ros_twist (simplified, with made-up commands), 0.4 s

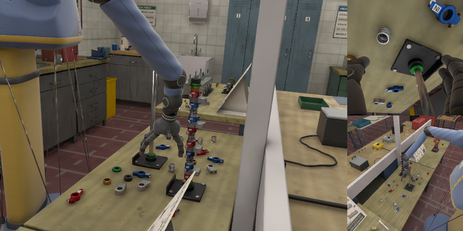R 635 -362 80, -13 31 -94, -99 -10 10, 147, tips 0 -85 178, 15 84 179, -15 85 179. Base. Camera 649 -1614 602, 2 96 -28, 100 -1 6

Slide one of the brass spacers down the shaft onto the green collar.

twist: {linear: {x: 0.180, y: 0.052, z: 0.004}, angular: {x: -0.46, y: -0.20, z: 0.01}}
gripper: {position: 0.118}
thumb: {thumb_x: 0.000, thumb_y: 0.019, thumb_z: -0.001}
index: {index_x: 0.000, index_y: -0.032, index_z: -0.001}
middle: {middle_x: 0.000, middle_y: -0.034, middle_z: -0.001}
cmd_vel: {linear: {x: 0.000, y: 0.000}, angular: {z: 0.000}}
